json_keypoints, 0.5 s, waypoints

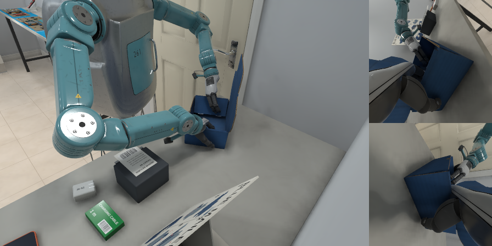R 444 -124 21, 58 10 -81, -9 99 5, 15, tips 15 32 124, 21 61 125, 4 62 125. L 427 86 44, 45 -7 -89, -6 99 -11, 35, tips 15 -24 123, 21 -73 125, 4 -74 124. Base. Camera 499 -768 555, -20 79 -58, 96 27 3
{"right": {"points": [374.7, -135.9, 118.1, 445.5, -141.9, 19.9, 442.4, -106.9, 21.8], "thumb": [15.3, 31.6, 123.9], "index": [20.6, 61.3, 124.8], "middle": [3.7, 62.1, 124.8]}, "left": {"points": [373.1, 94.3, 150.6, 425.1, 113.0, 40.7, 428.3, 58.5, 46.6], "thumb": [15.1, -23.6, 123.4], "index": [20.8, -72.7, 124.8], "middle": [4.3, -74.3, 124.4]}, "base": [0.0, 0.0, 0.000]}

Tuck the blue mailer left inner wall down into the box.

{"right": {"points": [373.3, -138.2, 109.3, 445.9, -144.0, 12.4, 442.6, -109.0, 14.2], "thumb": [15.0, 32.0, 123.9], "index": [20.6, 60.6, 124.8], "middle": [3.7, 62.2, 124.8]}, "left": {"points": [359.8, 95.0, 139.5, 426.8, 106.6, 39.6, 428.6, 77.6, 41.6], "thumb": [16.4, -35.7, 121.3], "index": [21.0, -61.5, 122.6], "middle": [4.3, -66.7, 123.3]}, "base": [-0.1, 0.0, 0.000]}
